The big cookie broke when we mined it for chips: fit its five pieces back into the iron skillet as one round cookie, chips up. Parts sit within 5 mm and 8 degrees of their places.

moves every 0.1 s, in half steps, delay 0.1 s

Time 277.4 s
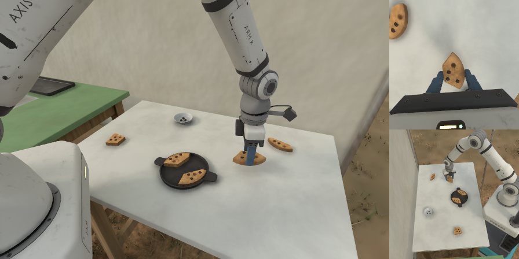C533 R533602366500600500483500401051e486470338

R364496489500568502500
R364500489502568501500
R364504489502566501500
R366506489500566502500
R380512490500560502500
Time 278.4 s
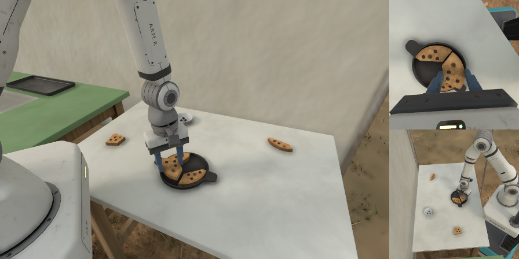C533 R478606361500600500410500456051e463456345

R500500500
hold
hold
R502506500
R502514500
R502518500
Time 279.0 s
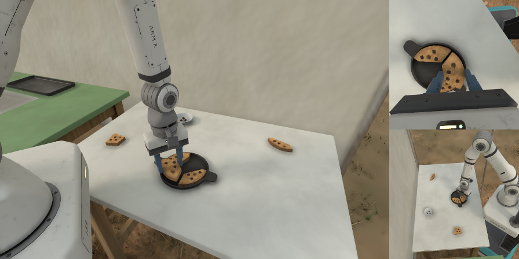C533 R478607361500600500410500456051e464457346

R502518500
R500516500
R500514500
R500512500
R500508500
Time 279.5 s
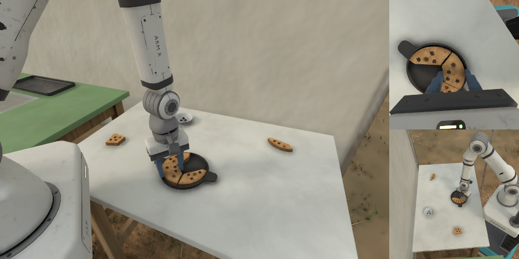C533 R478612361500600500410500456051e467461349

R500504500
R500504500500500500510
R500504500500500500508
hold
hold
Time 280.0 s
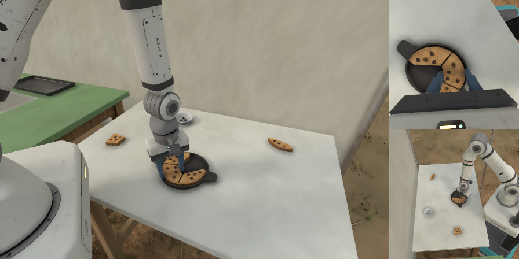C533 R478612361500600500410500456052e467461350

hold
hold
R498486499
R502474500
R515470505500498500500
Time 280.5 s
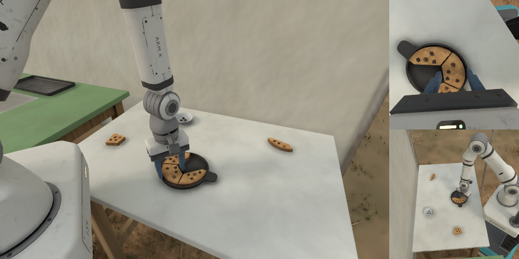C533 R478611361500600500410500456059e467461349

R536474512500496500494
R572476526500492500500
R601478537500488500500
R619484542500486500494
R624488544500486500500
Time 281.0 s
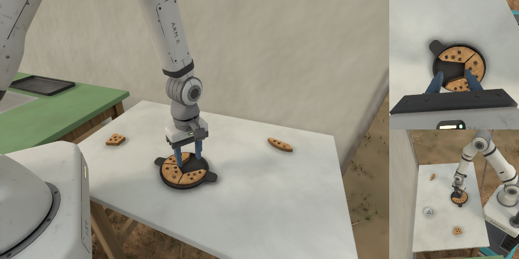C533 R495605367500600500413500450049e468459344

R626492544500486500497
R626492544500486498500
R625496542500486498500
R623498543500486498500
R624500544500486498500
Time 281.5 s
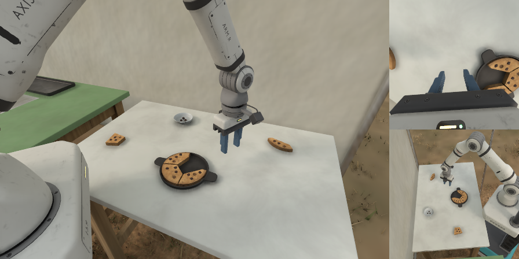C533 R525603378500600500420499440044e480469345

R624502544500486498500
R624504544502486500500
R621508543502486500500
R610510538500488498500
R590514534500490498500
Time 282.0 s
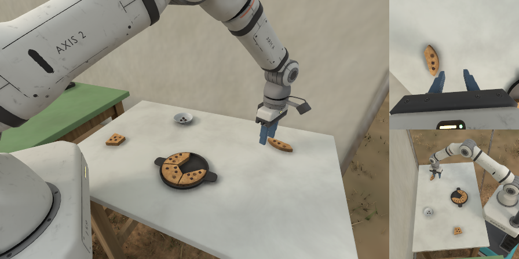C533 R560604390499600500429499430044e495489348

R561516524501492498500
R536516512
R515508505
hold
hold
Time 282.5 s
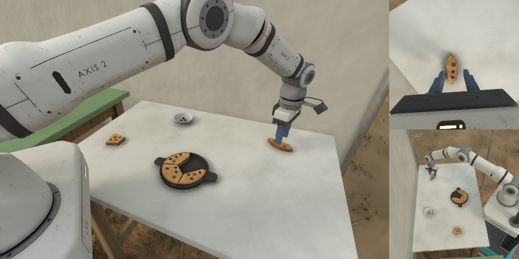C533 R572607395500600500432500426044e501506350

hold
R503512503
R504524507500498500500
R503528505
R500522502
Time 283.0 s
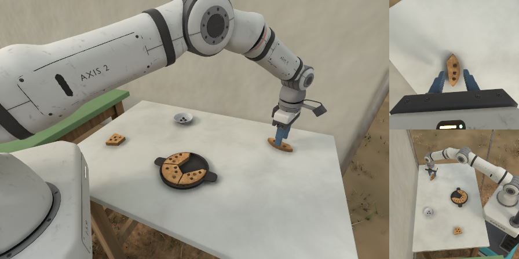C533 R572611395500600500433500426044e502509351

R500516498
R500510498
R500504500
R500500500500500500494
hold
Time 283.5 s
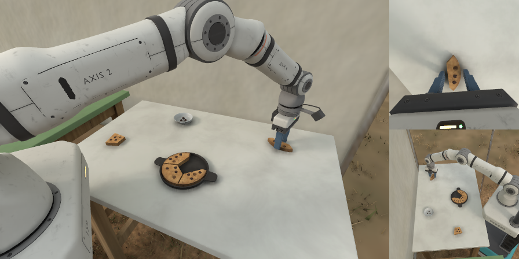C533 R572614395500600500433500426044e502512351

hold
hold
R500498500500500500494
hold
R498500500500500500494
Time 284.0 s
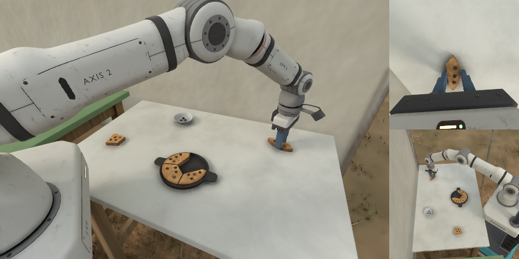C533 R572614395500600500433500426032e502512351

hold
R500500500500500500494
R500500500
R500500500500500500504
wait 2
R500488500
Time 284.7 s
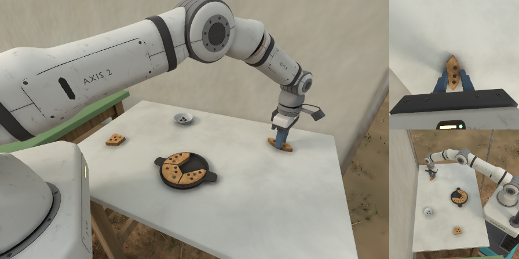C533 R572614396500600500433500426030e502512351

R498474499500498500500
R489466496500488500500
R473466492500472500500
R449468485500444500500
R429470480500418500500
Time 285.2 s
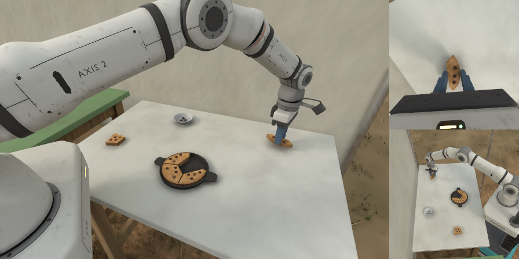C533 R570608395500600500440500420030e500505351

R416476477498406500500
R414482475498402500500
R414488475498402500500
R416490475498402500500
R416492475498402500500
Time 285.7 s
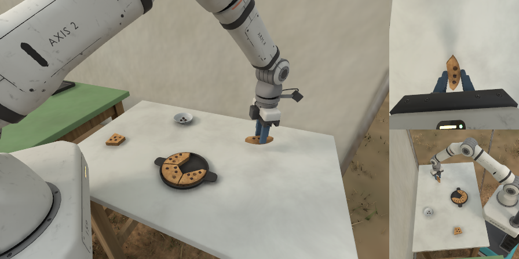C533 R549603389501600500518500402030e490483348

R414494477498402500500
R414496475499402502500
R416498475499400502500
R416500475498400500500
R416502475500402500500
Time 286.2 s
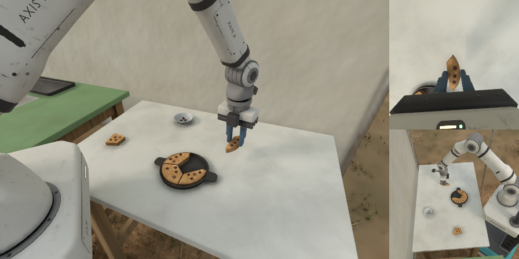C533 R527601382500600500588500453030e480470346

R414506477500402500500
R416508477498404500500
R425512479498414500500
R438514482500426500500
R458516487500448500500
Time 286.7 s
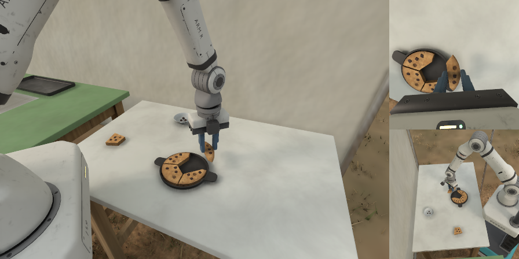C533 R505603376500600500593500536030e472462346

R473516492498470500500
R486512495499488502500
hold
hold
hold
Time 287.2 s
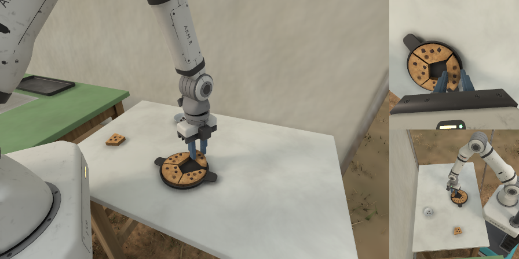C533 R499606374500600499580501560030e471462348

R501504504
R501510504501500498500
R500516502
R500518500500498500500
R500518500
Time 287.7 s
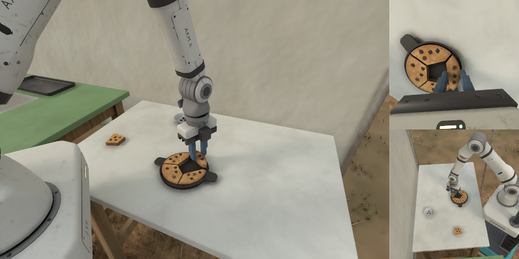C533 R499608375501600500581499559030e471464349

R500514500500500500500
R500510500
R500508500
R500506500
R500502500500500500510
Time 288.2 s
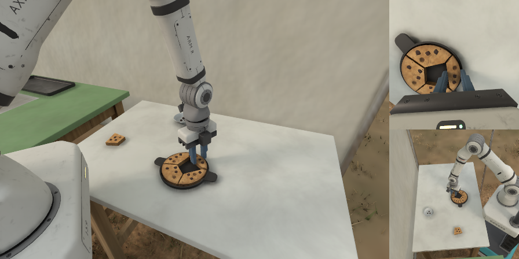C533 R499612375500600500580500560030e473466350

R498500500500500500508
hold
hold
hold
hold
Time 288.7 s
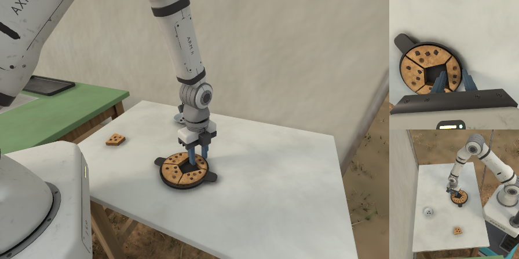C533 R499612375500600500580500560038e473467351

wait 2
R500488500
R498474500
R485470506500498500500
R462472515500494500537
R427476530500490500500
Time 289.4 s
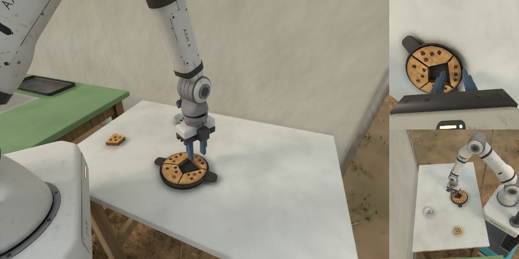C533 R497607376500600500580500561038e471464349

R395478544500486500500
R376484550500484500500
R373488553500482500500
R373492553500482502500
R371496553500482502500
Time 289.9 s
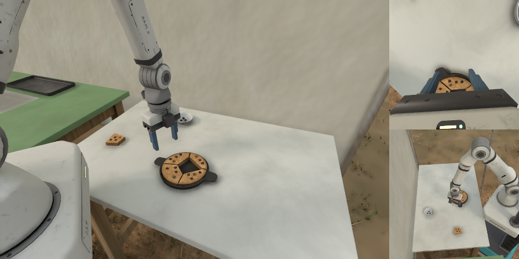C533 R469603387501600500570499571073e453458356

R371500553500482502500
R371502553500482502500
R371504553500484502500
R373508553500484502500
R386512548500484502500
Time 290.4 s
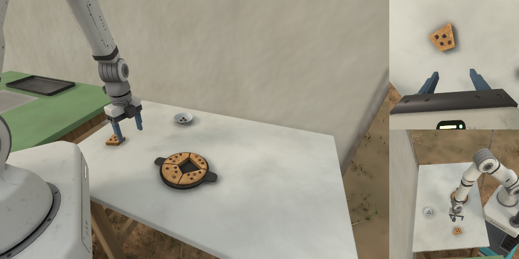C533 R435603401501600499558500581075e431458364

R405514539500486502500
R437518527500492502500
R463518517500496502500
R485512508
hold
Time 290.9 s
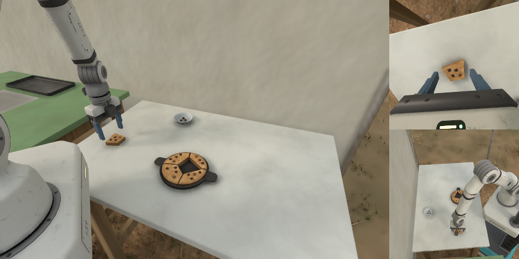C533 R417607408500600499551500586075e418463370

hold
hold
hold
R499508496
R498518492
R499524494
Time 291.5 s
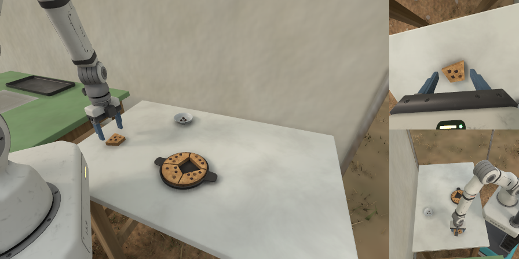C533 R417608408500600500551500586075e418463371

R500524498
R502516500
R502510500
hold
R498500500502500500494
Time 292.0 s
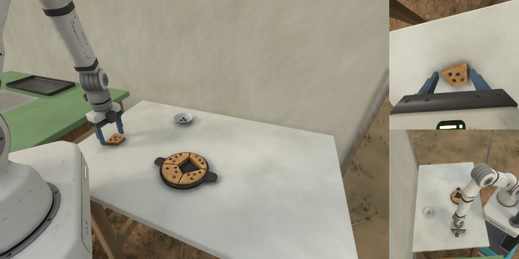C533 R417613408500600500551500586075e418467374

hold
R500500500
R502500500498500500494
hold
R500500500500500500494
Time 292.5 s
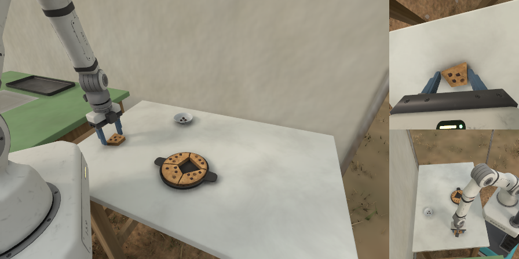C533 R417613408500600500551500586063e417467374

hold
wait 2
R500500500500500500494
hold
hold
R500486500
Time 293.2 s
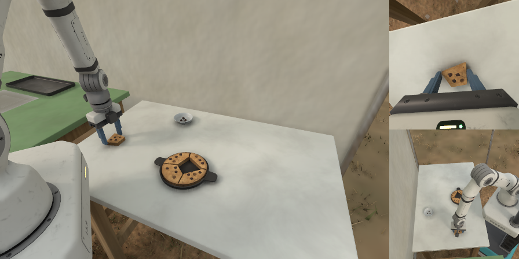C533 R417613408500600500551500586060e417467374

R502474500500502500500
R513466493500510500500
R531466482500526500500
R566466466500556500500
R598468452500582500500
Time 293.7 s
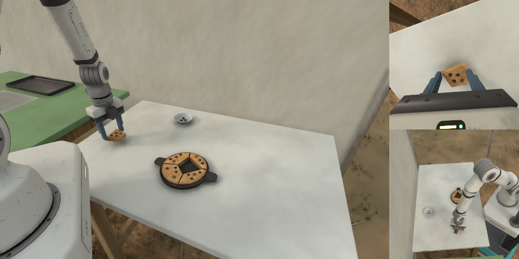C533 R421606405500600500562500578060e419462370

R614476444500596502500
R618482441500600500500
R619488439498602500500
R621492438498602500500
R621496440500602500500
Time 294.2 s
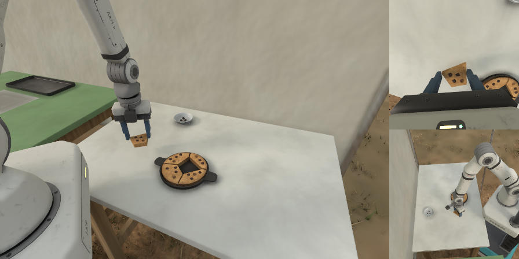C533 R451601391499600500600501501060e438455359

R619500441500602498500
R619502441500602498500
R618506441498600499500
R606512446498590500500
R590518456500576500500
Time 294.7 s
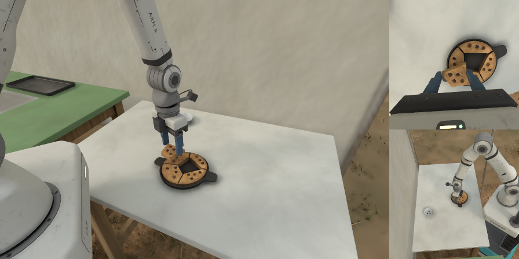C533 R479601377500600500569501427060e458455349

R560520469500552498504
R533518484500528498504
R511512495
R504504499500502500504
R500500500500500500504
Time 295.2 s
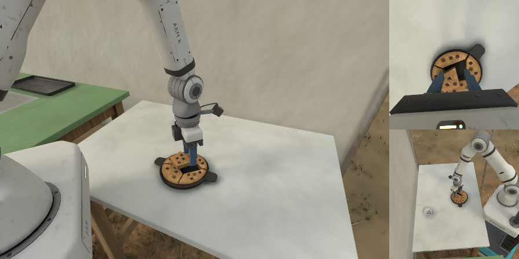C533 R493605370500600500534500406045e468459346

R500500500500500500504
R500500500500500500504
R500500500500500500504
R500500500500500500504
R498500500500500500504
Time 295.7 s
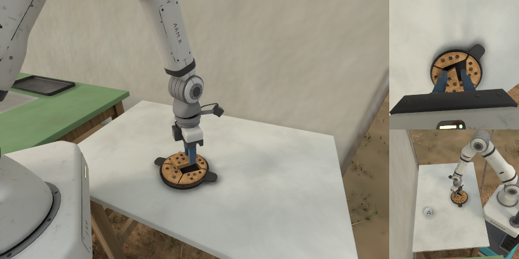C533 R493605370500600500534500406031e468460346

R500500500500500500504
R500498500500500500504
R500498500500500500504
R500500500500500500504
R500500500500500500504
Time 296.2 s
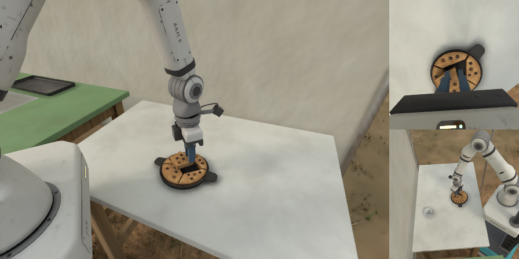C533 R493605370500600500533500406015e468459346

R500500500500500500504
R500500500500500500504
R500500500500500500504
R500500500500500500504
R500500500500500500504
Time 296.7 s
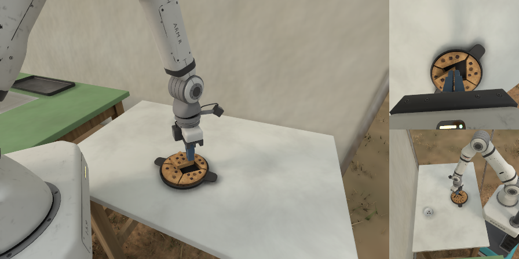C533 R493605370500600500533500406001e468460346

R500496500500500500540
R500488500500500500540
R496486501500498500540
R489492505501494504540
R482496510502488508540
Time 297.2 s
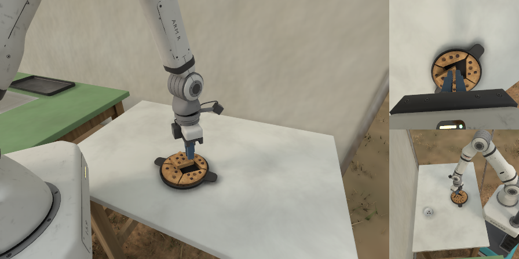C533 R492603370500600500535500406011e467458345

R477498516505482511540
R477496516505482511540
R482496512504486507540
R489498507503492503532
hold
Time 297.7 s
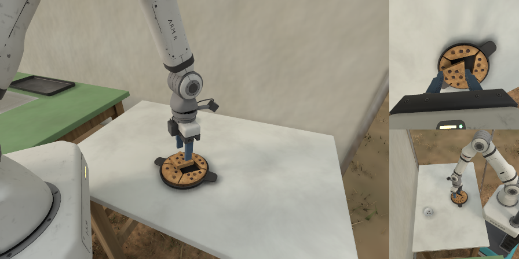C533 R487603373492600503546506412056e466458346

R498498500
hold
hold
R500510500498500500500
R500520502
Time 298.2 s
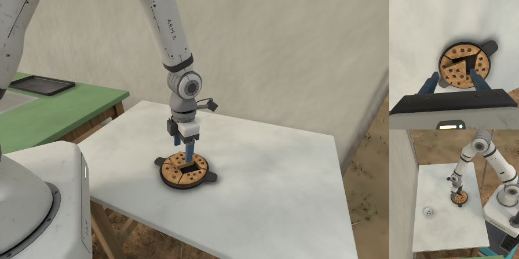C533 R487603374491600503547507412075e466458346

R499524502
R498520500
R498512499
R500508500
hold
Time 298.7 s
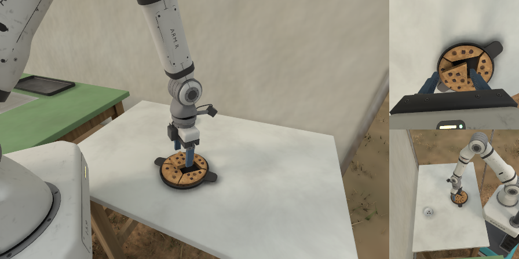C533 R487608374491600502547506412075e468462349

R500502500500500500494
hold
hold
hold
R500498500500500500494
